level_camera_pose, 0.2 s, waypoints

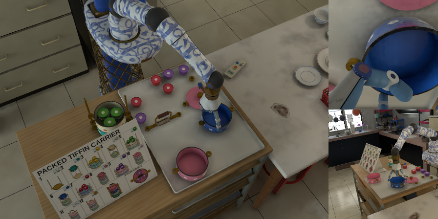R 192 1360 863, 0 100 -1, 100 0 -4, 123, tips 0 27 97, 79 45 142, -78 45 142. Base. Camera 1419, -1 84 55, 100 1 0
R548840466500600499600500496123t500500500i500500500m500500500 B500500500

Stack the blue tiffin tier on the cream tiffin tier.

R548841466500600499600500496129t500500501i504502498m495503498
